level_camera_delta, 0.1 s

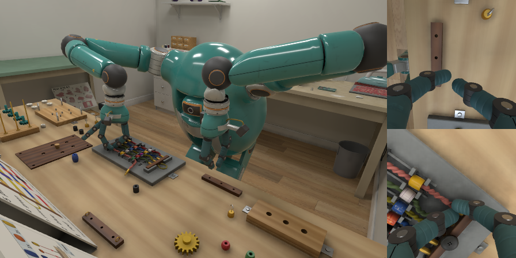R -250 403 721, -8 100 -3, -100 -9 -5, 39, tips 0 0 142, 12 8 144, -12 104 128. L 67 341 540, 4 100 6, -61 7 -79, 48, tips 0 9 145, 12 -9 146, -12 -103 128. Base. Camera 434, 2 42 91, 100 -4 0

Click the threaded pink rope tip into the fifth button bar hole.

R496500503500500501485t500520484i500486494m500500500 L499500500500500500501t500500500i500500500m500500500 B500500500
